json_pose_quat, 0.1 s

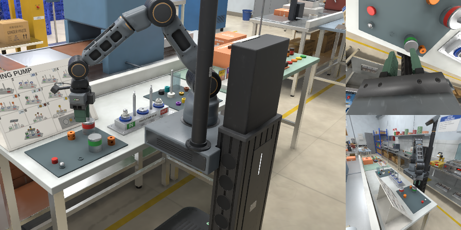R 320 374 153, 0 0 -100, 62 -79 0, 31. Base. Camera -704 1056 730, 59 -69 -43, -75 -66 4
{"arm": {"position": [0.320, 0.374, 0.153], "rotation": [0.002, 0.945, 0.328, 0.001], "gripper": 0.031}, "base": [0.000, 0.000, 0.000]}

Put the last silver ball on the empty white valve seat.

{"arm": {"position": [0.308, 0.433, 0.128], "rotation": [0.002, 0.963, 0.269, 0.001]}}
